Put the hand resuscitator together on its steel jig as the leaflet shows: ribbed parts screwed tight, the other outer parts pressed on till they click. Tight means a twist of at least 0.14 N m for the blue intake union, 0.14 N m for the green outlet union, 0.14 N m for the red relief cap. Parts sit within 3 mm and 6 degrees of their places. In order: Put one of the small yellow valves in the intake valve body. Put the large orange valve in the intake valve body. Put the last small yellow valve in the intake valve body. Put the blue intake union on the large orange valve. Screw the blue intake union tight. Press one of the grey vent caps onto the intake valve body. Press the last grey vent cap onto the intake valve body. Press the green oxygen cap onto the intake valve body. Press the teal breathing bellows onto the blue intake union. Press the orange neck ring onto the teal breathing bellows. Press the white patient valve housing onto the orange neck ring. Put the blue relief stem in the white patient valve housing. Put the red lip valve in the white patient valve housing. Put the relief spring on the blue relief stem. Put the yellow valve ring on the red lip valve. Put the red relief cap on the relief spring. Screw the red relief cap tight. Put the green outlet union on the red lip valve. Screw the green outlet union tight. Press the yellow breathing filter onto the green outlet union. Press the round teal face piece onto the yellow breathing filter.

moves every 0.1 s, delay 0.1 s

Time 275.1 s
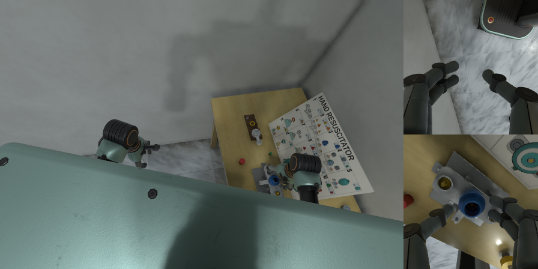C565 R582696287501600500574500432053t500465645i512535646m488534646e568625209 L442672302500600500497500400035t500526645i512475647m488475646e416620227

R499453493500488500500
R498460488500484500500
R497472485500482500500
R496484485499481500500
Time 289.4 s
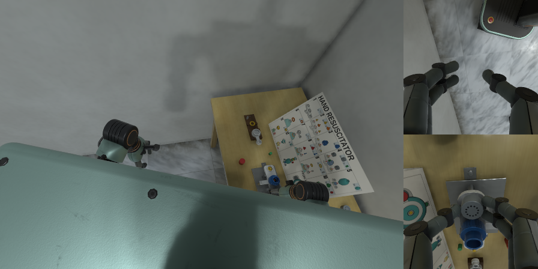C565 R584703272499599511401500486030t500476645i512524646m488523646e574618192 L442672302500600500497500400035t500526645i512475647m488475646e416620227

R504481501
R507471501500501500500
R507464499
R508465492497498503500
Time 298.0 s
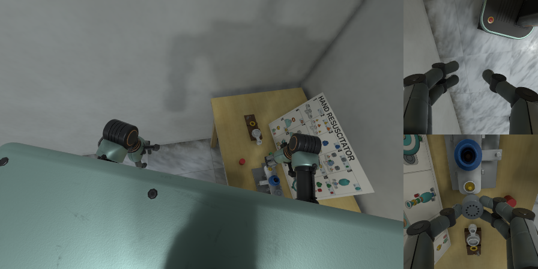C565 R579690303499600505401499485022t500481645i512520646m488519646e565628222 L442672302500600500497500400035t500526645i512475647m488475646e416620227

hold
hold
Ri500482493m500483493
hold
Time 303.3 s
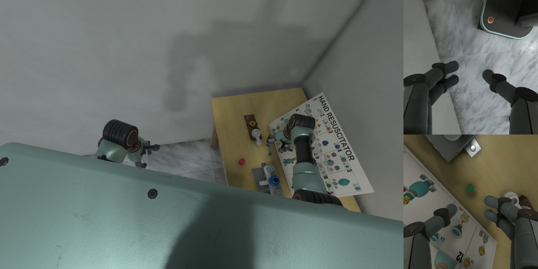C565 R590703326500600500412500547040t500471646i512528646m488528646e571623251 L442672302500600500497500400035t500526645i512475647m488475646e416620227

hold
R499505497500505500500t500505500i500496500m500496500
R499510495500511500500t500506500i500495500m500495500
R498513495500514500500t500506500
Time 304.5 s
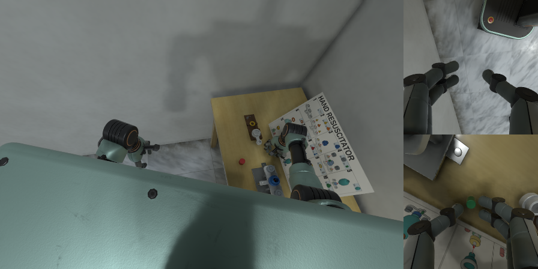C565 R590716323500600500431500572022t500480646i512519646m488519646e571622254 L442672302500600500497500400035t500526645i512475647m488475646e416620227

hold
hold
Rt500505500i500496500m500496500
hold
Rt500506500i500495500m500495500
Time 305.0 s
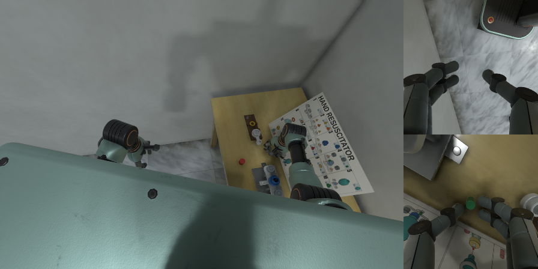C565 R590717323500600500431500572019t500482646i512518646m488518646e571622255 L442672302500600500497500400035t500526645i512475647m488475646e416620227

Rt500505500i500495500m500495500
Rt500505500i500495500m500495500
Rt500506500i500495500m500495500
Rt500500499i500501500m500495500
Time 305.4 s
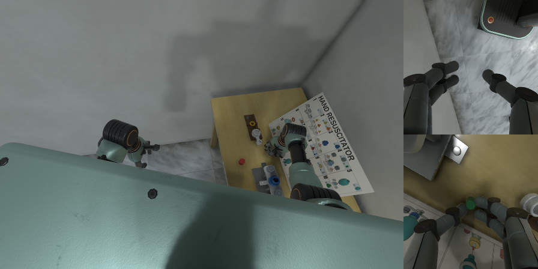C565 R590717323500600500431500572008t500488646i512513647m488512647e571622255 L442672302500600500497500400035t500526645i512475647m488475646e416620227

Rm500495500
Rt500499499i500500499m500495500
Rt500502500i500498500m500500499
Rt500510496i500492497m500495497
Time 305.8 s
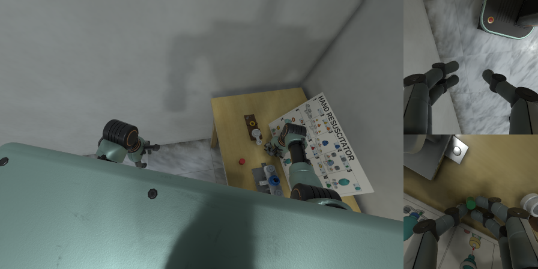C565 R590717323500600500431500572007t500487645i512514647m488507647e571622255 L442672302500600500497500400035t500526645i512475647m488475646e416620227

Rt500515493i500487495m500491495
R499498499t500511495i500489496m500494497
R500491500i500488496
R501483501i500488495
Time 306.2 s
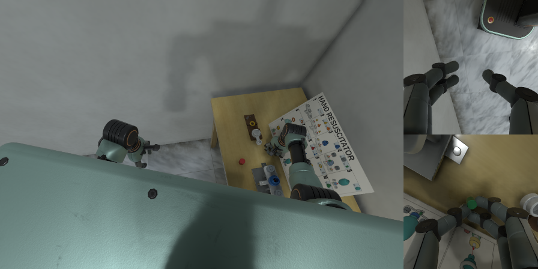C565 R590716323500600500431500572000t500492644i512514647m488501643e571622255 L442672302500600500497500400035t500526645i512475647m488475646e416620227

R501474500500501500500i500487495m500498500
R499468498t500509496i500486494m500497499
R497467492500501500500t500510496
R494468487500502500500t500512494i500484493m500495497
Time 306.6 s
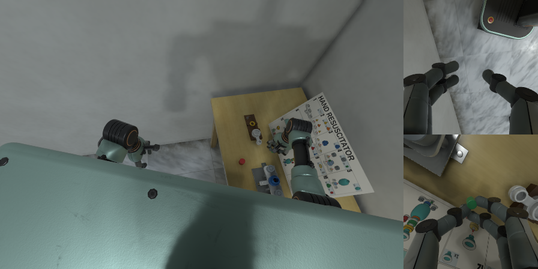C565 R590705323500600500431500573000t500492644i512514647m488501644e571624250 L442672302500600500497500400035t500526645i512475647m488475646e416620227

R491473480500503500500t500514493i500483492m500494496
R488477473500504500500t500516492i500481491m500493496
R485484464499506500500
R482488458499508500500
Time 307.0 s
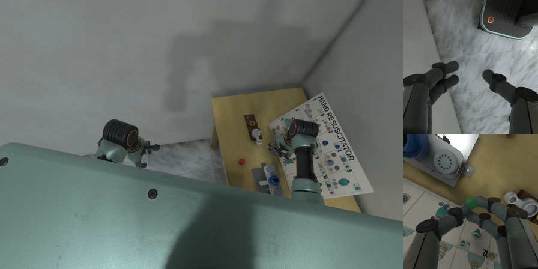C565 R586694314501600501435500576000t500492644i512514647m488500642e569627239 L442672302500600500497500400035t500526645i512475647m488475646e416620227

R480488455500509500500i500480491
R480487455500510500500
R481487457500511501500
R482490461500512501500
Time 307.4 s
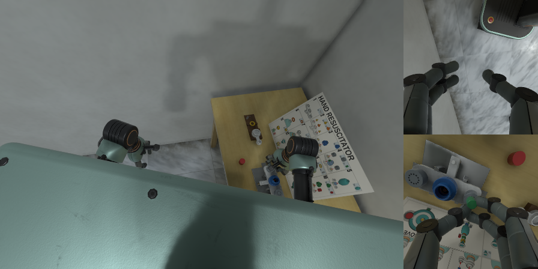C565 R577689296501600500446500584000t500493644i512514647m488500642e563628220 L442672302500600500497500400035t500526645i512475647m488475646e416620227

R486502471499511500500
R491513482499509500500
R496514492
R499509497500502500500
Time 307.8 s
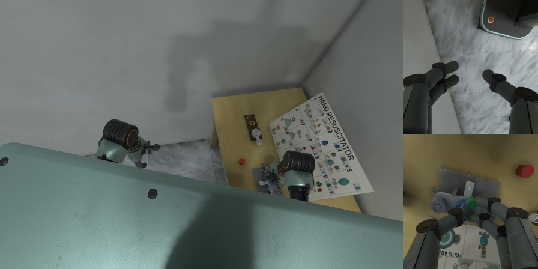C565 R572691285500600500459500591000t500493644i512514647m488500642e557626208 L442672302500600500497500400035t500526645i512475647m488475646e416620227

R500504500
hold
hold
hold
R499506498502500503500
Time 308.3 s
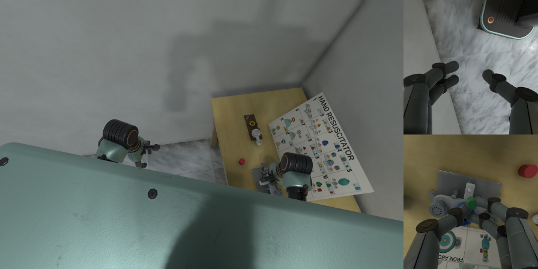C565 R572693285500600500460500591000t500493644i512514647m488500642e557626208 L442672302500600500497500400035t500526645i512475647m488475646e416620227

R499512496505500506500
R500515495506500507500
R500514496506500507500
R499510497504500505500
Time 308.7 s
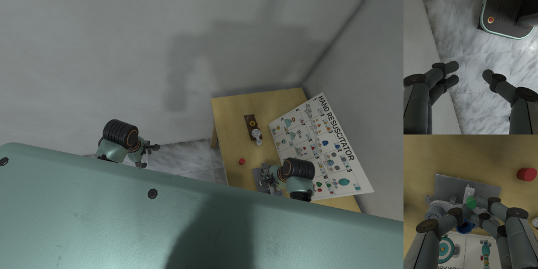C565 R572697284494600505460493591000t500493644i512514647m488500642e561625204 L442672302500600500497500400035t500526645i512475647m488475646e416620227

R499507499
R499506500t500514493
R500506500
R500506500
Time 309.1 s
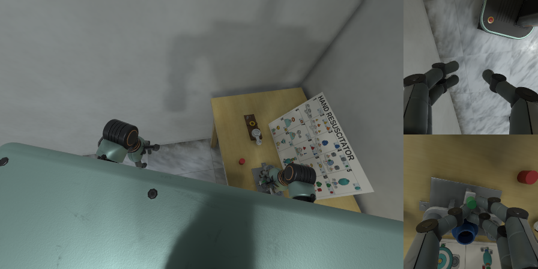C565 R571701284489599509460488591000t500493644i512514647m488500642e563624203 L442672302500600500497500400035t500526645i512475647m488475646e416620227

R500506500
R500507499
R500507499
R500508499
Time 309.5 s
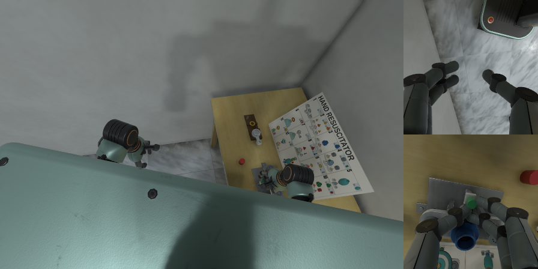C565 R571704284489599509460488591000t500493644i512514647m488500642e563624204 L442672302500600500497500400035t500526645i512475647m488475646e416620227

R500510499
Rt500516492i500482493
hold
hold
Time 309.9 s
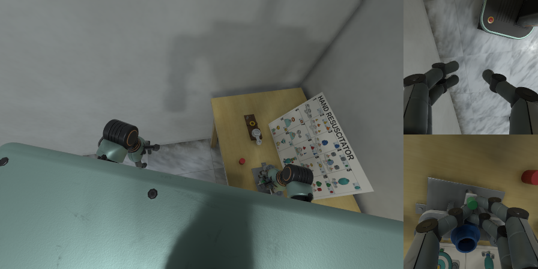C565 R572705285490599509460487591000t500494642i512514647m488500642e564625205 L442672302500600501497501400035t500526645i512475647m488475646e417620228

R499504499t500511495i500486495m500495498
R499500499500500500500t500504498i500495498m500498499
R499499499t500499500i500501500m500501500
Rt500498500i500502500m500502500
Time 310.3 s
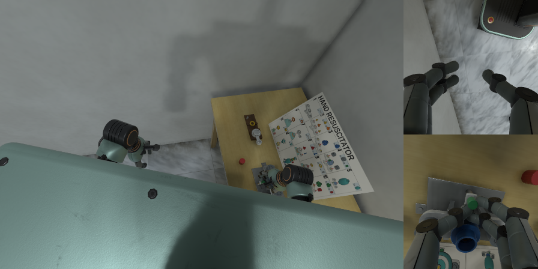C565 R571704284490599509460487591000t500493643i512515647m488500643e563624204 L442672302500600500497500400035t500526645i512475647m488475646e416620227

Rt500497500i500503500m500503500
R500499499t500497500i500504500m500504500
Rt500484502i500511500m500518503
R500497500t500475502i500514500m500525504
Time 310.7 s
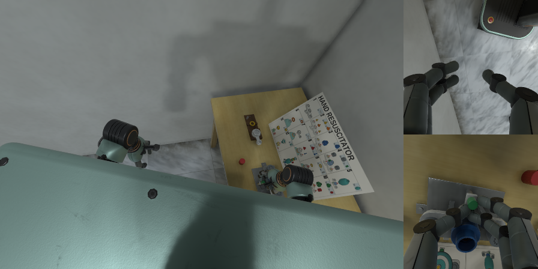C565 R571704284490599509460488591003t500490643i512518647m488503642e563624203 L442672302500600500497500400035t500526645i512475647m488475646e416620227

R500490500t500481502i500509499m500522503
R502482500t500491500m500514501
R511474500t500499500
R521470500499500499500m500503500
